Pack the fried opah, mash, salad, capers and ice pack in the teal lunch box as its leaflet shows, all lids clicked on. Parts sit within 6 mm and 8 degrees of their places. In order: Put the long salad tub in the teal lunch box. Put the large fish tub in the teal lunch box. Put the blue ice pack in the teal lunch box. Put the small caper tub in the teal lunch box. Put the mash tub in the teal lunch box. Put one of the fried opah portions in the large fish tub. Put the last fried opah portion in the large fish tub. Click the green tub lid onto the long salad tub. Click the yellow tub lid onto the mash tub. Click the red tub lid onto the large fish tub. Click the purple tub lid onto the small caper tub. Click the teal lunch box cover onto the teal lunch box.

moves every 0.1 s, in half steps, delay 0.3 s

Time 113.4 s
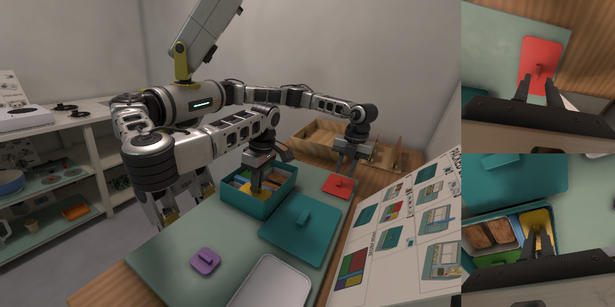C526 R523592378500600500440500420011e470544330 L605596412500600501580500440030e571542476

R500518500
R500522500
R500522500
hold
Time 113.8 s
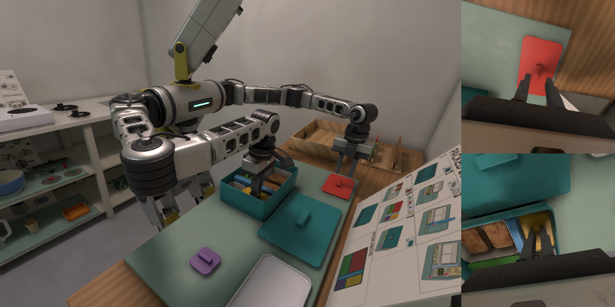C526 R524595378500600500440500420011e470546330 L605596412500600501580500440030e571542476

hold
R500512500 L498526499
R500502500500500500510 L496548498
R500502500500500500509 L498550499
R500498500 L498534499
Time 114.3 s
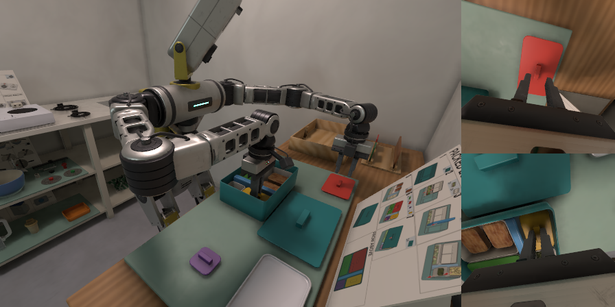C526 R524596378500600500440500420011e470546330 L605596412501600501580500440030e571542476

R500496500 L497522501
R500490500 L497514501500498500470
R500474500
R498456499
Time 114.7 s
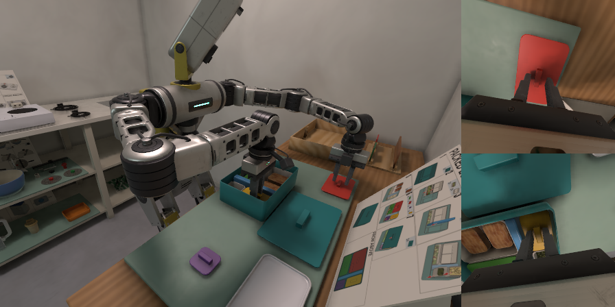C526 R524596378500600500440500420020e470547330 L604605412500600501580500440030e571547476

R496446494
R488446483 L500496500
R470460457 L500480500
R449480429500500500510 L496460498
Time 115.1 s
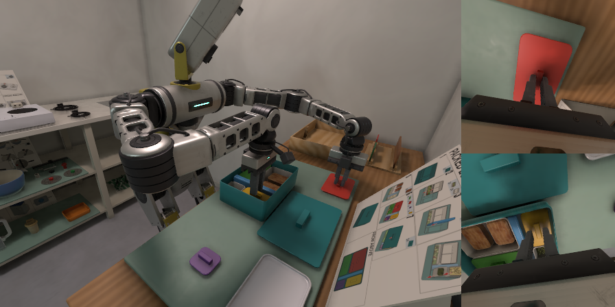C526 R524592378500600500440500420020e470544330 L604606412500600501580500441011e571547476

R436492412 L478440496
R430500405 L454428494
R429504402 L427434490
R429508402e387502486 L408448489
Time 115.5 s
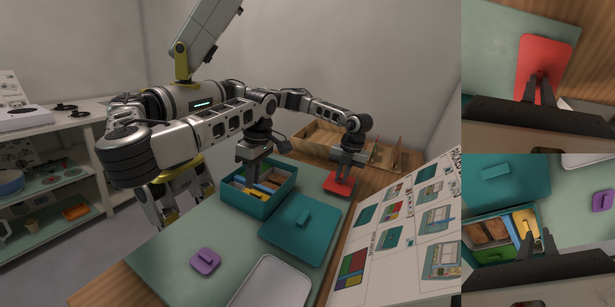C526 R518582369500600500440500420028e461541326 L604602412500600501580500441011e572545477

R432520406 L393466487
R437532413 L388476484
R452546433 L385486485
R467550453 L385494485e498488486
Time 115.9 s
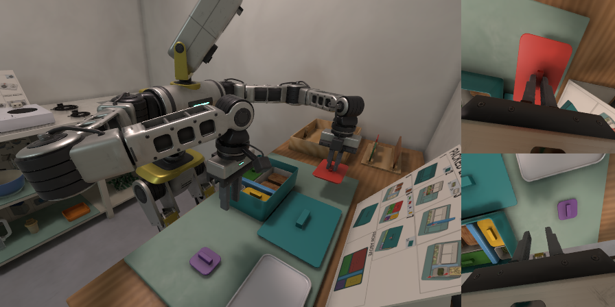C526 R503583348501600500440501420030e437542321 L590589410501600501580500440011e572540480

R483544476 L388500484
R494532490 L392500484
R498516499 L409500487
R500504500 L426500492
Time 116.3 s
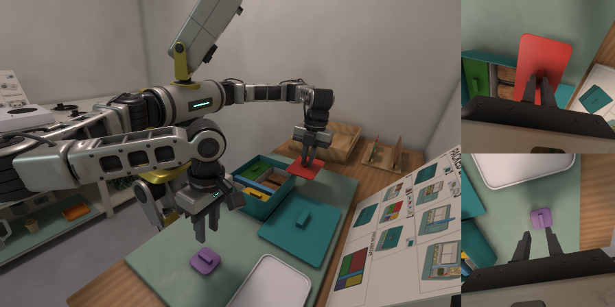C526 R492591334500600500440500420030e421545322 L565585407501600501580500441011e572537479

L450500494
L471500495
L487500498
L494500499
